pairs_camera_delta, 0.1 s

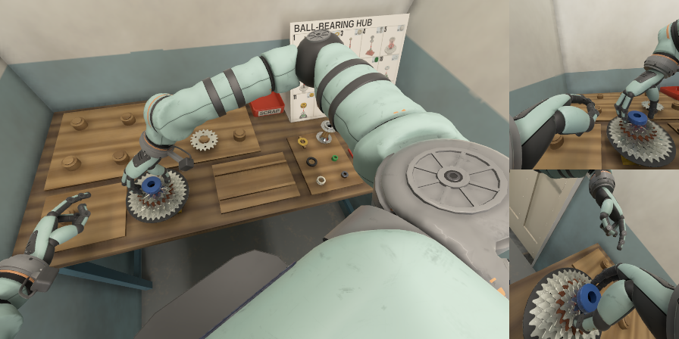R -245 36 528, -3 53 85, -92 31 -23, 54, tips 13 6 104, 18 72 105, 3 72 105. L -316 100 439, 42 -6 90, 60 77 -23, 0, tips 28 -65 80, 24 -92 101, 4 -34 54. Base. Camera 577, 5 -53 -84

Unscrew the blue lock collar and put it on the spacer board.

R: position x=+0 y=+1 z=-1 rotation rx=-1.2 ry=+12.9 rz=+20.2 grip=+1 thumb thumb_x=+1 thumb_y=-1 thumb_z=+0 index index_x=+0 index_y=+0 index_z=+0 middle middle_x=+0 middle_y=+0 middle_z=+0 | L: position x=+0 y=+0 z=+0 thumb thumb_x=+0 thumb_y=+0 thumb_z=+0 middle middle_x=+0 middle_y=+0 middle_z=+0 | base forward=+0 left=+0 turn_left=+0.0
